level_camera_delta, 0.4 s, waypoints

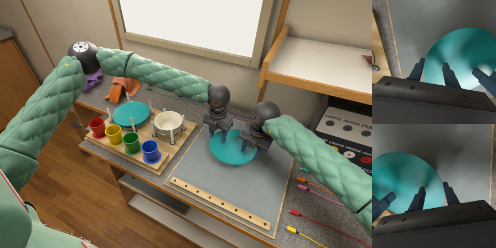R 233 674 535, -6 100 5, 80 8 -60, 44. L 117 675 621, 7 100 -4, 80 -8 -59, 45. Base. Camera 765, -2 69 72, 100 3 0

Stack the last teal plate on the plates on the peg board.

R399473523501497501499 L399473518499497500499 B500500500
